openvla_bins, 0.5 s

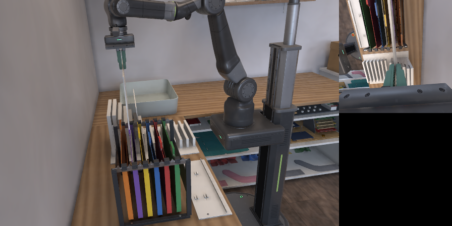R -188 -189 1107, 5 92 40, -99 11 -13, 4. Base. Camera 766, -5 -92 -40

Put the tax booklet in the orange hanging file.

135 166 41 127 125 136 0 128 128 128
